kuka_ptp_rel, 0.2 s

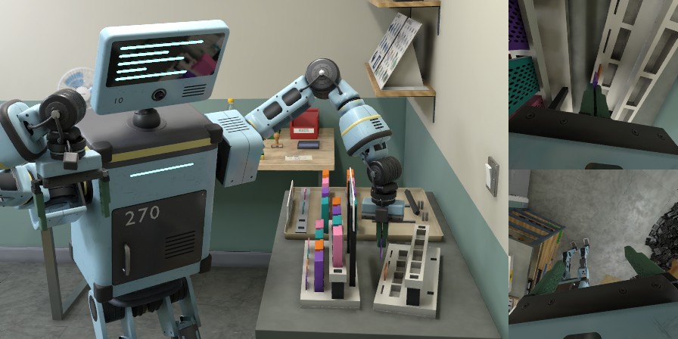R joints 134 56 -84 106 116 -115 56, 380 -299 410, 0 -1 -100, 0 -100 1, 110. L joints -9 134 -24 106 -47 39 -54, 342 545 130, -1 1 -100, 76 66 0, 2. Torso joints 491. Base. Camera 1535 -616 833, -81 51 -28, 54 84 -3

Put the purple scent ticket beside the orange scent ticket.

R: PTP_REL {A1 0.05, A2 -0.06, A3 0.03, A4 0.03, A5 0.05, A6 -0.02, A7 0.11}
L: PTP_REL {A1 -6.31, A2 0.37, A3 8.76, A4 -1.47, A5 -2.79, A6 0.67, A7 6.56}
L: GRIP(0.0)
